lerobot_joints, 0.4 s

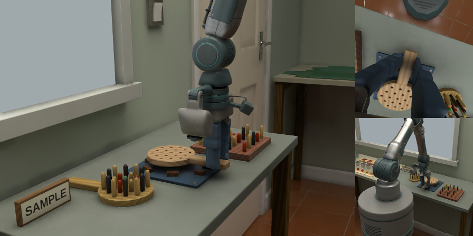R joints 5 48 114 0 18 2, 515 -44 860, 0 0 -100, 13 99 0, 27. Torso joints 282. Base. Camera 235 839 1200, 37 -90 -25, -93 -38 -2
{"j1.pos": 5.2, "j2.pos": 47.5, "j3.pos": 113.9, "j4.pos": -0.1, "j5.pos": 18.5, "j6.pos": 2.1, "grip.pos": 30, "t1.pos": 281.9, "forward.pos": 0.0, "left.pos": 0.0, "turn_left.pos": 0.0}

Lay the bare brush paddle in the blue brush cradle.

{"j1.pos": 5.3, "j2.pos": 49.6, "j3.pos": 113.7, "j4.pos": 0.0, "j5.pos": 16.6, "j6.pos": 2.5, "grip.pos": 0, "t1.pos": 282.0, "forward.pos": 0.2, "left.pos": 0.0, "turn_left.pos": 0.0}
